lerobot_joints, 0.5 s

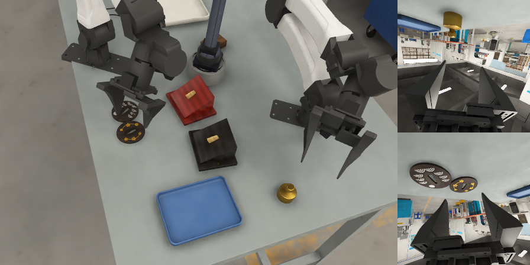R joints 59 -8 133 42 126 65, 249 -114 844, 60 -13 -79, 19 98 -2, 75. L joints -36 -74 166 24 45 -23, 270 319 901, 93 -20 -31, 23 97 6, 75. Camera 732 135 1524, -58 -10 -80, -29 95 9
{"right_j1.pos": 59.3, "right_j2.pos": -8.3, "right_j3.pos": 132.8, "right_j4.pos": 41.6, "right_j5.pos": 125.8, "right_j6.pos": 65.5, "right_grip.pos": 100, "left_j1.pos": -36.2, "left_j2.pos": -74.4, "left_j3.pos": 166.4, "left_j4.pos": 23.9, "left_j5.pos": 44.9, "left_j6.pos": -22.8, "left_grip.pos": 100}

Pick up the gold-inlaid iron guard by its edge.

{"right_j1.pos": 58.1, "right_j2.pos": -7.3, "right_j3.pos": 133.1, "right_j4.pos": 39.7, "right_j5.pos": 125.8, "right_j6.pos": 65.5, "right_grip.pos": 100, "left_j1.pos": -36.2, "left_j2.pos": -74.4, "left_j3.pos": 166.4, "left_j4.pos": 23.9, "left_j5.pos": 44.9, "left_j6.pos": -22.8, "left_grip.pos": 100}
